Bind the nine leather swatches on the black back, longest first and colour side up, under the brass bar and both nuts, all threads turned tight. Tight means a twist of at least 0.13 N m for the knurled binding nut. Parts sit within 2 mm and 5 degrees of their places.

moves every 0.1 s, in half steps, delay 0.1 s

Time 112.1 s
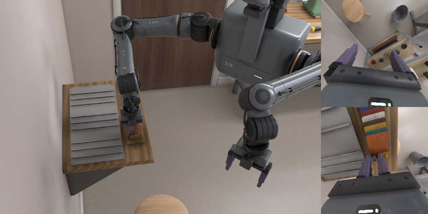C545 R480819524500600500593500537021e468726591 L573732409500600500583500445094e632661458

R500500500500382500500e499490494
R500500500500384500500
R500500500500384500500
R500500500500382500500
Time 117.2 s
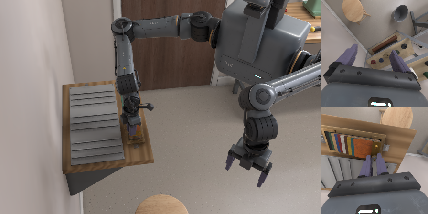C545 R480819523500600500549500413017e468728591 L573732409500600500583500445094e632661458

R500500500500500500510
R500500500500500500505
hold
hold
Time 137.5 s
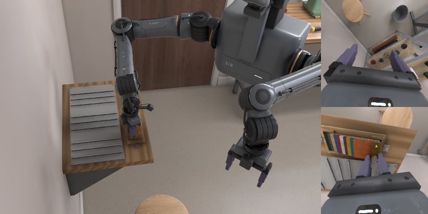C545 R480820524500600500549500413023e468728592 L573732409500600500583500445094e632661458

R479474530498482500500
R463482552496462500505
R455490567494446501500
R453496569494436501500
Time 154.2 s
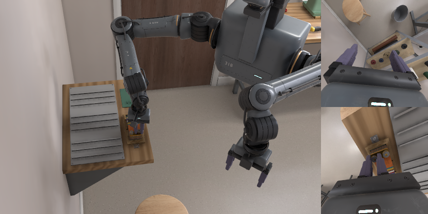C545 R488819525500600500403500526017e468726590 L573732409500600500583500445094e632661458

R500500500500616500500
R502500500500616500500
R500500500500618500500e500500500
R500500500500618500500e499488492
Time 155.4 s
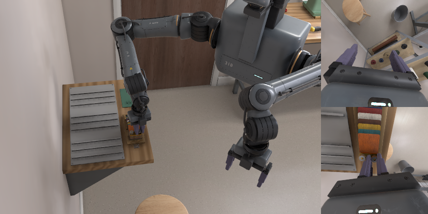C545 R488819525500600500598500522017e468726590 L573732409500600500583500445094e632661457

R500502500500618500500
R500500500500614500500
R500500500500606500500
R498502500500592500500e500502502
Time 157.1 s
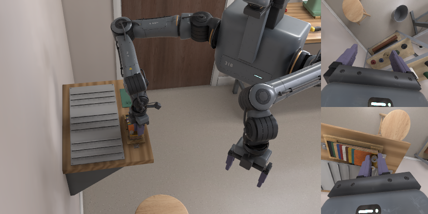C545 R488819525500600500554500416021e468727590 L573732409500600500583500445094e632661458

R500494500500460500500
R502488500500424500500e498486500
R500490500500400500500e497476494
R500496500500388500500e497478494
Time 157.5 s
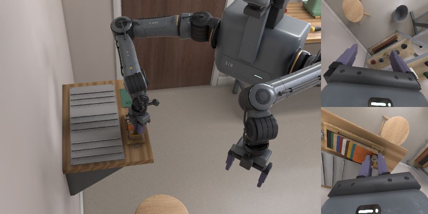C545 R488818525500600500583500444021e467724590 L573732409500600500583500445094e632661457

R500498500500384500500
R500500502500384500500
R500500502500382500500
R500500500500382500500e500492496
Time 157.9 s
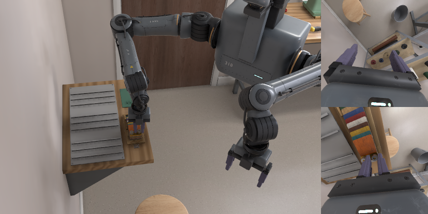C545 R488818525500600500596500527021e467723589 L573732409500600500583500445094e632661457

R500500500500382500500
R500498498500384500500
R500500500500384500500e500492496
R500500500500382500500
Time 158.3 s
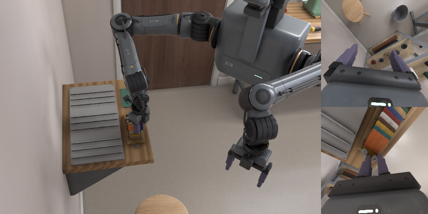C545 R488817525500600500539500592021e467721589 L573732409500600500583500444094e632661457

R500498500500382500500
R500500500500384500500e500490496
R500500500500384500500
R500498500500382500500
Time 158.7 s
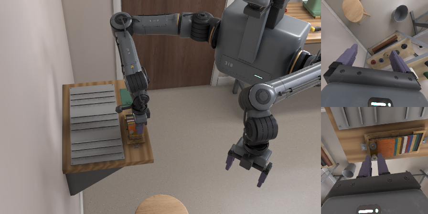C545 R488817525500600500453500588021e467719588 L573732409500600500583500445094e632661457

R500500500500382500500
R500500500500384500500e500490496
R500500500500384500500
R500498500500382500500
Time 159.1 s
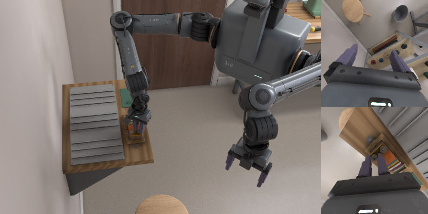C545 R488817525500600500402500519021e467718587 L573732409500600500583500445094e632661457

R500500500500382500500e500488496
R500502500500384500500
R500506500500394500500
R500512500500408498494
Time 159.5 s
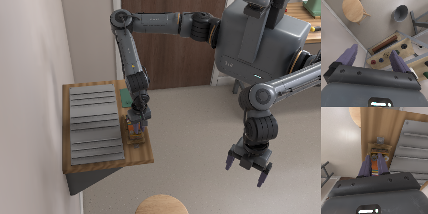C545 R488817525500600500423499437021e467716587 L573732409500600500583500445094e632661457

R500510500500444500500
hold
R500500500500498500500
hold
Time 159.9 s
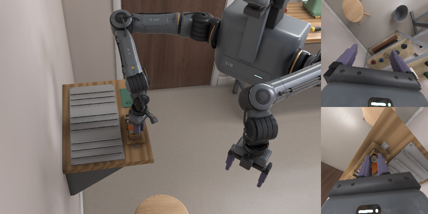C545 R488819525500600500448499414017e467716587 L573732409500600500583500445094e632661457

R500500500502500500496
R500500500500506500500
R500500500500540500500
R500500500500578500500
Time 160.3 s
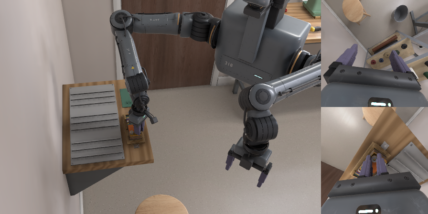C545 R488819525500600500444500417017e467717586 L573732409500600500583500445094e632661457

R500500500500602500500
R500500500500612500500
R500500500500616500500
R500500500500616500500e500506502
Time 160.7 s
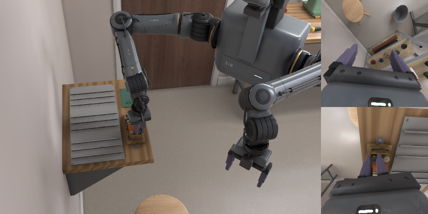C545 R488819525500600500402500481017e467719588 L573732409500600500583500445094e632661457

R500500500500616500500
R500500500500618500500
R500500500500618500500
R500500500500616500500e500504502
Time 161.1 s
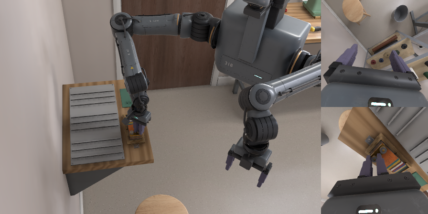C545 R488819525500600500423500564017e467721588 L573732409500600500583500445094e632661457

R500500500500616500500
R500500500500618500500
R500500500500618500500e500504502
R500500500500618500500
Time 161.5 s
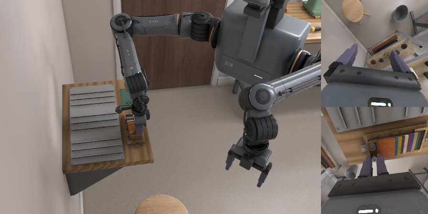C545 R488819525500600500513500599017e467722589 L573732409500600500583500445094e632661457

R500500500500618500500
R500500500500616500500
R500500500500616500500e500502500
R500500500500618500500
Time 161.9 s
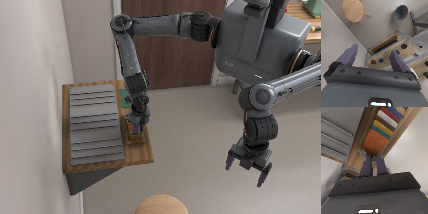C545 R488819525500600500579500562017e467724589 L573732409500600500583500444094e632661457

R500500500500618500500
R500500500500618500500
R500500500500618500500
R500500500500616500500e500500500
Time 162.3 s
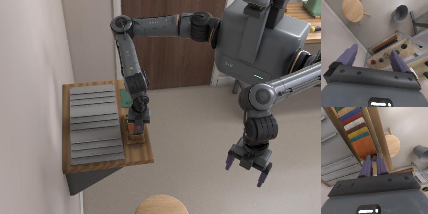C545 R488819525500600500597500477017e468726590 L573732409500600500583500445094e632661458

R500500500500606500500
R500500500500592500500
R500500500500556500500
hold
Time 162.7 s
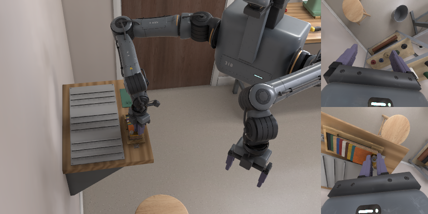C545 R488819525500600500555500417017e468726590 L573732409500600500583500444094e632661457

hold
R500500500500500500500
hold
R500500500500500500510
R500500500500500500505
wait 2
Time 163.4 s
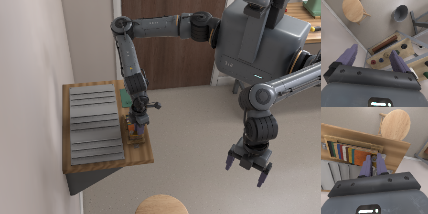C545 R488819525500600500554500416018e468726590 L573732409500600500583500445094e632661457

R500500500500494500500
R500494500500460500500
R500488500500422500500
R500490500500398500500
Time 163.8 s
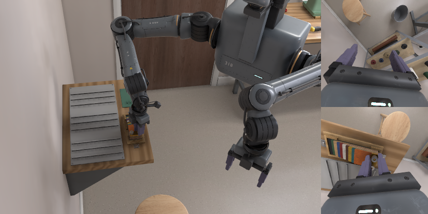C545 R488818525500600500571500429022e468726590 L573732409500600500583500445094e632661457

R500496500500388500500e498488500
R500498500500384500500
R500498498500384500500
R500500500500384500500
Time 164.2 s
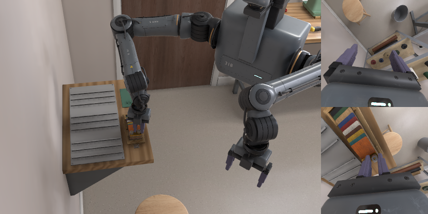C545 R488817525500600500600500506022e467724590 L573732409500600500583500445094e632661458

R500502500500382500500e499490494
R500500500500382500500
R500498500500382500500
R500500500500384500500
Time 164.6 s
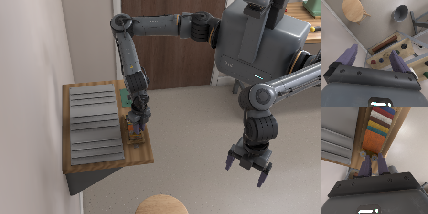C545 R488817525500600500548500587022e467723589 L573732409500600500583500445094e632661458

R500500500500384500500e500492496
R500500500500382500500
R500500500500382500500
R500500500500384500500e500492496
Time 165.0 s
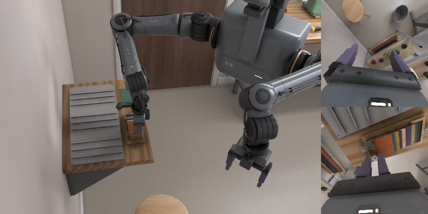C545 R488817525500600500473500596022e467721589 L573732409500600500583500445094e632661457

R498500500500384500500
R498500500500382500500
R500500500500382500500e500492496
R500500500500382500500
